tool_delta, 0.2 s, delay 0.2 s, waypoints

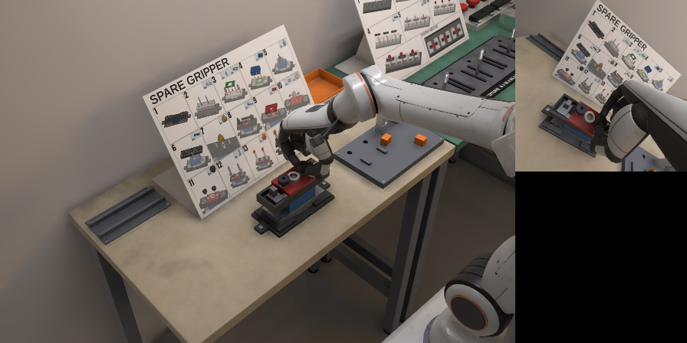R 67 848 942, -1 100 0, -66 -1 75, 12, tips 25 42 155, 25 87 156, 9 64 98, -14 60 88, -31 58 79. Base. Camera 942, -3 67 74, 100 4 0

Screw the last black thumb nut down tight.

R499500499501499501497t483504500i516497500m500500500r500500500l501500499 B500500500
